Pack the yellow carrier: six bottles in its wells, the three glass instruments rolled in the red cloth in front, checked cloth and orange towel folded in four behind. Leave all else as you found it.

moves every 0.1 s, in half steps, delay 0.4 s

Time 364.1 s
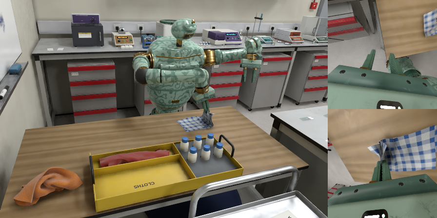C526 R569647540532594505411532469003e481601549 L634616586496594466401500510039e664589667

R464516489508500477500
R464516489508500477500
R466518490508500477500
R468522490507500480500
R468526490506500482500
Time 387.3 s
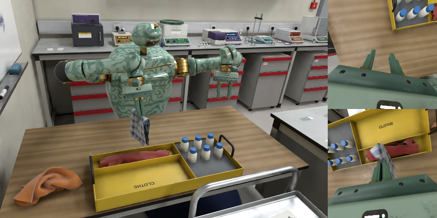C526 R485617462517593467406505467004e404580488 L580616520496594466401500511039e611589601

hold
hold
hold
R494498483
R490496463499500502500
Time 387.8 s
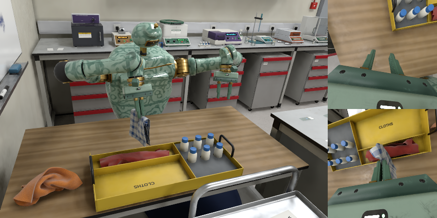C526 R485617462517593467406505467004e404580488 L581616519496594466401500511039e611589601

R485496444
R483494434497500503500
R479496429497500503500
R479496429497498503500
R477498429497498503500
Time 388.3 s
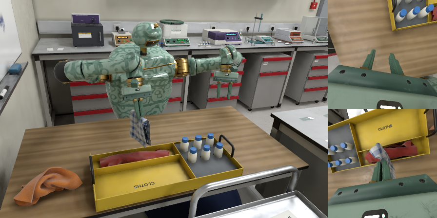C526 R484616458516593467406505467004e404580488 L581616520496594466401500511039e611589601

R475498430
R474500430
R472502431
R472504431
R473506435
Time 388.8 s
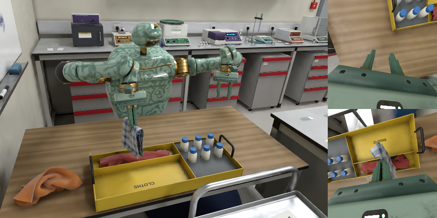C526 R479616440514593465406501466004e406580488 L581616520496594466401500511039e611589601

R475506443
R480504454
R485502467
R490500478
R493500489
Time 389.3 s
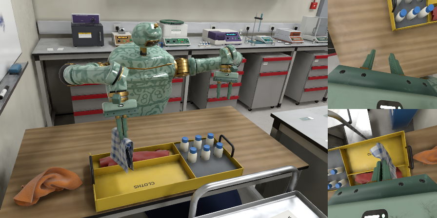C526 R472617421513593465406501466004e410582486 L581616519496594466401500511039e611589601

R497498497
hold
hold
hold
hold
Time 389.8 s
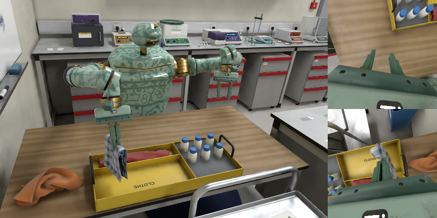C526 R468618413513593465406500466004e414583486 L581616519496594466401500511039e611589601

hold
hold
hold
hold
hold
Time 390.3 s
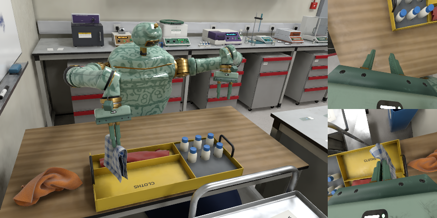C526 R468618412513593465406500466004e414583486 L581616519496594466401500511039e611589601

hold
R492502494
R484508488501500502500
R475516482
R471518477
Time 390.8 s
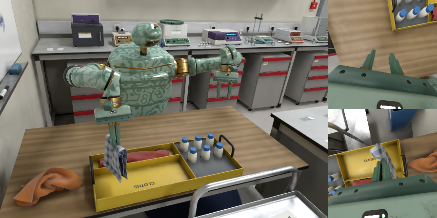C526 R468618412513593465406500466004e414583486 L581616519496594466401500511039e611589601

R471524477
R475530482499500502500
R480536489
R488540495499502502500
R494544500497502505500
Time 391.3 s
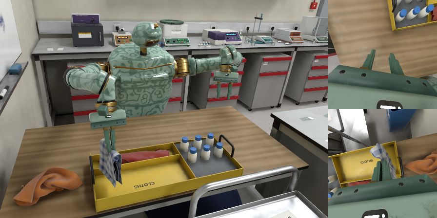C526 R464621409512593465406500466004e415585485 L581616519496594466401500511039e611589601

R501542502498500507500
R512536507496500509500
R525528510495500514500
R532524512496500516500
R532522512496500516500
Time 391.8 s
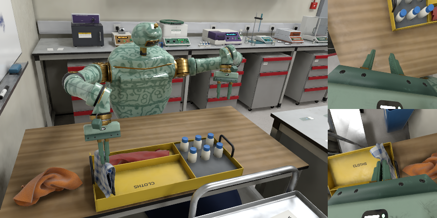C526 R460631405510593464406497467004e412590484 L581616519496594466401500511039e611589601

R530524513493500514500
R530526513493500514500
R530526513495500514500
R530526511496500516500
R530528511496500516500
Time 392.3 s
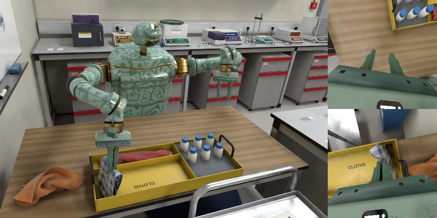C526 R466639408499592460407485467004e417592484 L581616520496594466401500511039e611589601

R530528511493500514500
R530526513493500514500
R528524511495500514500
R525522510497500513500
R521520509497500511500
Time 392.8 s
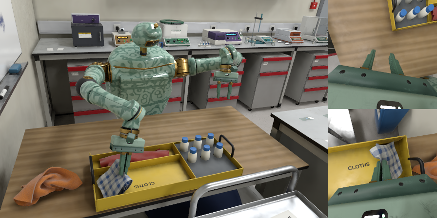C526 R474646411487589456410471468004e427594484 L581616519496594466401500511039e611589601

R516514506496500507500
R510508506497500505500
hold
hold
hold
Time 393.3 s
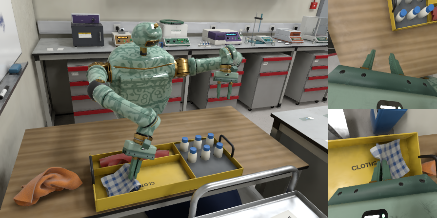C526 R481653413477585453414459470004e438598485 L581616519496594466401500511039e611589601

R500498500500500500512
hold
hold
hold
hold
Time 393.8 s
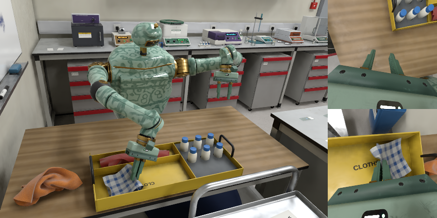C526 R482654414475584452415457470004e440599486 L581616519496594466401500511039e611589601

hold
R514500507501498498500
R533500514501498496500
R546494519502500493500
R551484522503500489505
R540464518504500484500
R522446515507500480509
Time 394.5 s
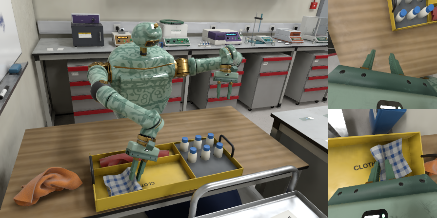C526 R483654414476584452415458470016e440599486 L581616519496594466401500511039e611589601

R498438509507500478500
R483440505508500477506
R474442503508500477500
R471442501508500477505
R472442503508500475500
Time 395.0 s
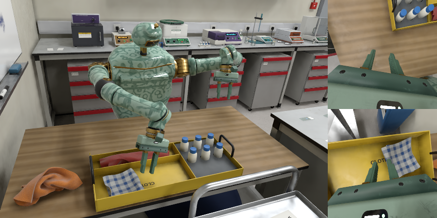C526 R494648419486588455410469468027e443596487 L581616519496594466401500511039e611589601

R471442501508500477506
R460452498506500484500
R450464492504500491506
R443474488
R439482487501500498505
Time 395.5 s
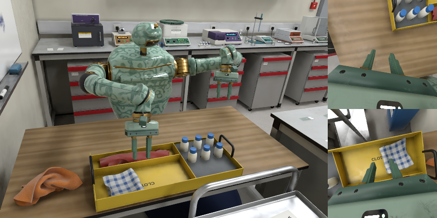C526 R488633419505592462406491467038e428589485 L581616519496594466401500511039e611589601

R437484488
R439484487500500500504
R445484487
R456488489
R467492494
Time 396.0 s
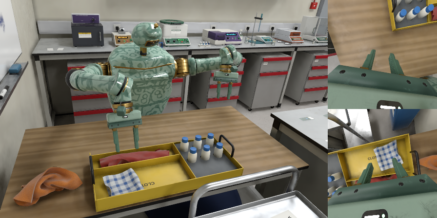C526 R475624417513593465406501466055e415586485 L581616519496594466401500511039e611589601

R478494495
R489494499
hold
hold
hold
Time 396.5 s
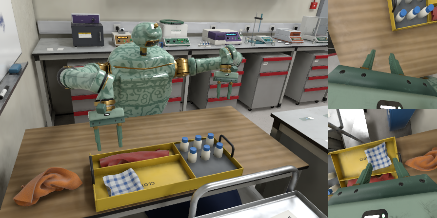C526 R462621414513593465406501466059e407585486 L581616519496594466401500511039e611589601

B500496500
B500486500
B500472500
B500458501
B500447501
B500442501
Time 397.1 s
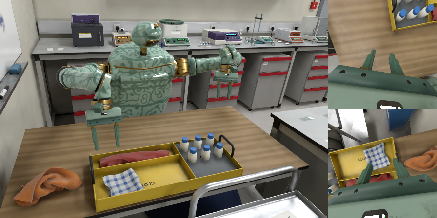C526 R461620413513593465406500466059e406584486 L580616519496594466401500511039e610589601

B500441501
B500444501
B500452500
B500464500
B500478500
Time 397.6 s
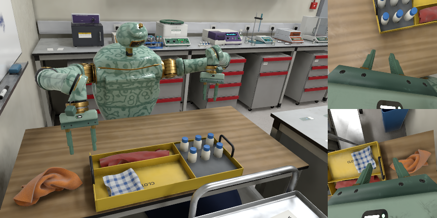C526 R440620406513593465406500466059e385584479 L559616512496594466401500510039e589589594

hold
hold
B500500500
B500498500
B500496500
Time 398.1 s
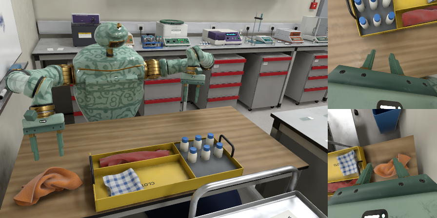C526 R418620398513593465406501466059e364584471 L538616505497594466401500510039e568589587

B500495500
B500494500
B499494500
B499493500
B500492500
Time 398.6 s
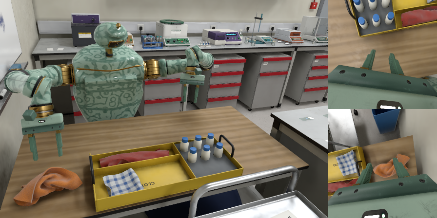C526 R418620398513593465406500466059e363584471 L537616505497594466401500510039e567589586

B501492501
B500491501
B500491500
B500490500
B500490500
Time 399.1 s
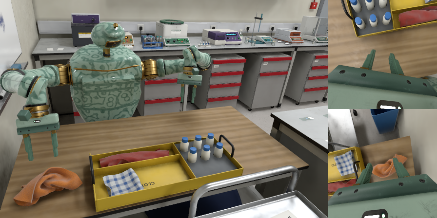C526 R415620397513593465406500466059e360584470 L534616504496594466401500510039e564589585

B500489500
B500489500
B500489500
B500489500
B500489500
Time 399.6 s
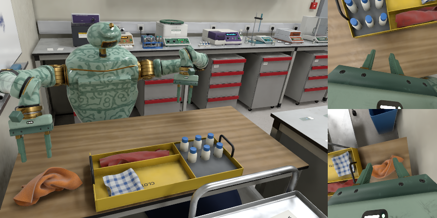C526 R410620395513593465406500466059e355584468 L529616502497594466401500510039e559589584

B500489500
B500489500
B500489500
B500490500
B500491500
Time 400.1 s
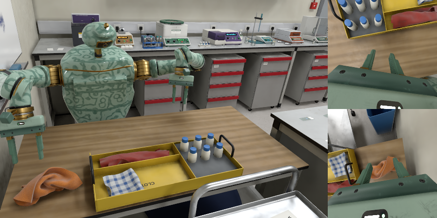C526 R405620394513593465406500466059e350584466 L524616500497594466401500510039e554589582

B500491501
B500491501
B500492500
B500493500
B500494500
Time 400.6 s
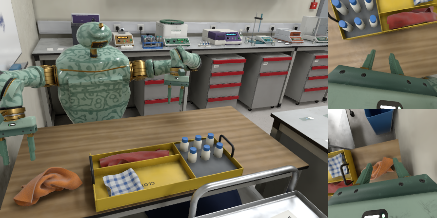C526 R399620392513593465406500466059e345584465 L519616499497594466401500510039e548589580

B500494500
B500495500
B500496500
hold
B500498500
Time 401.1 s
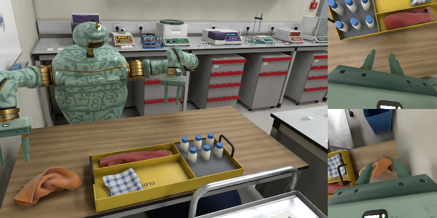C526 R396620390513593465406500466059e341584463 L515616497497594466400500510039e545589579

hold
hold
hold
hold
hold
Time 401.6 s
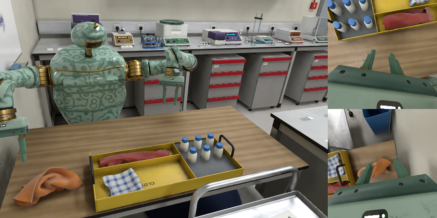C526 R394620390513593465406500466059e339584463 L513616497497594466401500510039e543589578

hold
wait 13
L479498491501494502500
L459498476502486506500
L437500463500478508500
L427500457501474510500
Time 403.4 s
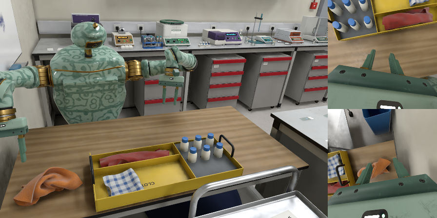C526 R394620390513593465406500466059e339584463 L513616497497594466401500510039e543589578

L420498457501472512500
L420496455501472512500
L419498453501472512500
L419498453501472512500
L420500455501472512500e463482423
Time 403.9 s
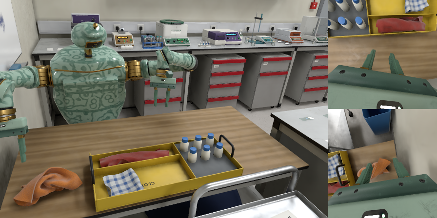C526 R394620390513593465406500466059e339584462 L501617490497594466400495496039e541586567

L420500455501472512500e458480426
L421500452501470512500e457488429
L423504450501470512503
L428508446501470512500
L431510443500470515500
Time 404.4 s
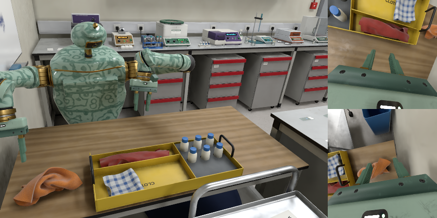C526 R394620390513593465406500466059e339584463 L480616478495594467406485470039e534581546

L437514442500468515500
L439516440502468514503
L440516437502468514500
L440516437500468515500
L441516439500468515500
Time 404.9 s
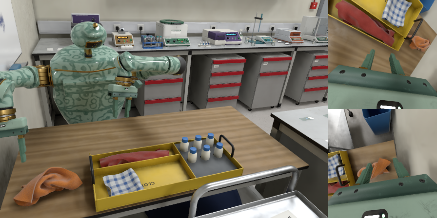C526 R394620390513593465406500466059e339584463 L460618464493594467420475446042e520580527

L441516439500470515503
L442516437499470513500
L443516439501468512500
L451514447501472512500
L460510457499478511500
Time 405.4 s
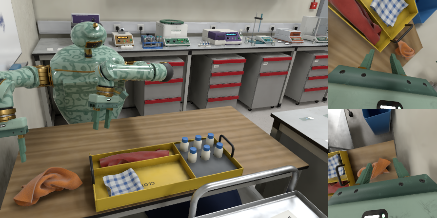C526 R394620390513593465406500466059e339584463 L444623448491594466443468425045e504584512

L471508468498484507500
L482504480499488504503
L491502490
hold
hold
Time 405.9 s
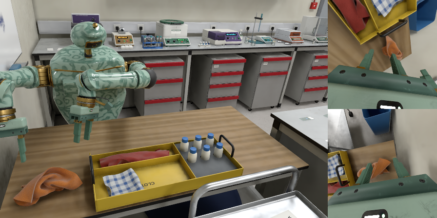C526 R394620390513593465406500466059e339584463 L429627433489593465468464413048e486588503

hold
hold
hold
L497508497498492499497
L494518493493484498496
L490528492491476496500
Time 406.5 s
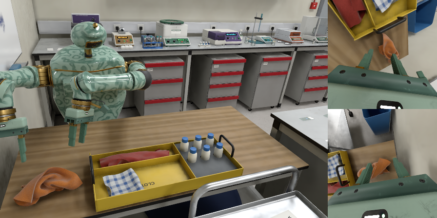C526 R394620390513593465406500466059e339584463 L427628430489593464473463411051e482589502

L490532492490472494500
L487534491488470493500
L485536491488468493496
L487536491488468495500
L489536490488470495500
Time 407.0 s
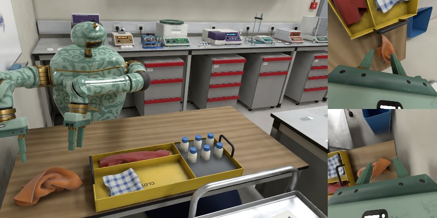C526 R394620390513593465406500466059e339584463 L425632428496591459484459410047e480591501

L493538489490474494500
L496538486493478496500
L500538484
L506538482
L509538481
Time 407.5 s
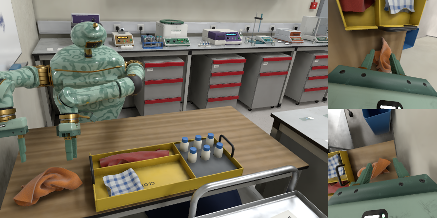C526 R394620390513593465406500466059e339584463 L422642425513586451506450414043e472595500

L509536481
L506530482
L505524486
L504518491
L503512495
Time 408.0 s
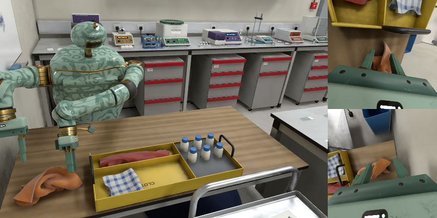C526 R394620390513593465406500466059e339584463 L423653420518585450512448416043e465602499

L501506498
hold
L500498500
hold
L501498502500498500494
